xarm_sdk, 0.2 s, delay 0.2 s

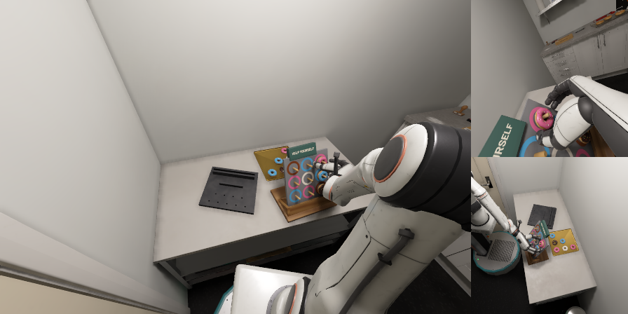R 655 -190 233, 81 28 -51, 26 -96 -11, 67, tips 21 20 177, 33 108 178, 9 108 178, -14 57 94, -30 56 85. Base. Head 8 45. Camera 23 167 848, 71 10 -70, 13 -99 0
arm.set_servo_cartesian([654.6, -189.7, 233.0, -167.3, -58.7, 4.3])
arm.set_gripper_position(418)
arm.move_thumb(21.3, 20.0, 176.9)
arm.move_index(33.2, 108.3, 177.9)
arm.move_middle(9.5, 108.3, 177.8)
arm.move_ring(-13.7, 57.3, 93.9)
arm.move_little(-30.0, 55.7, 84.7)
base.move(0.0, 0.0, 0.0)
head.move(7.7, 44.5)

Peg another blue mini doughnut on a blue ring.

arm.set_servo_cartesian([620.4, -202.1, 255.0, -167.6, -58.8, 4.2])
arm.set_gripper_position(394)
arm.move_thumb(21.3, 24.1, 176.8)
arm.move_index(33.2, 108.4, 177.9)
arm.move_middle(9.4, 108.0, 177.8)
arm.move_little(-29.7, 55.8, 84.9)
base.move(-0.1, 0.0, 0.0)
